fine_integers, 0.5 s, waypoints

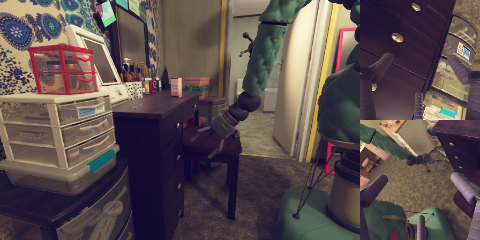R 494 -44 532, -2 91 -41, 100 -2 -9, 102. L 541 403 156, 62 24 -74, -78 24 -58, 91. Camera 234 964 423, 57 -78 -24, -81 -59 -2
49361,-4437,53200,-15507,-14454,-9098,10194,54114,40320,15578,-15791,18531,-3143,9134

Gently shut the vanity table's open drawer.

done
